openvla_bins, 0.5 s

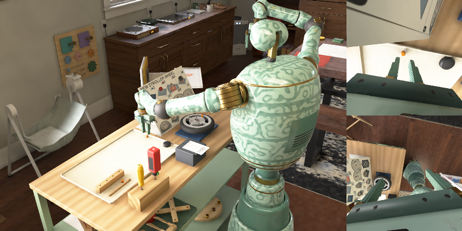R 472 -389 1960, 3 88 47, 97 9 -22, 110. L -151 89 1956, 4 88 46, 79 26 -55, 25. Base. Camera 1050, -3 -88 -47

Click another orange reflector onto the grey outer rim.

128 128 128 128 128 128 255 126 129 130 128 128 128 58 128 128 128
